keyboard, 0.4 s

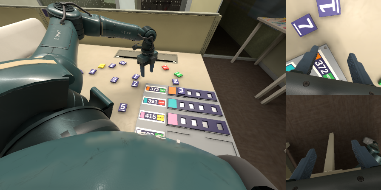R 570 351 110, 1 100 0, -18 0 -98, 72. L 27 383 510, 1 100 0, 76 -1 65, 60. Base. Head 42 49. Camera 461, 0 76 65, 100 0 0

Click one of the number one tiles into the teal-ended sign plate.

L> a58 f13 w32 q15
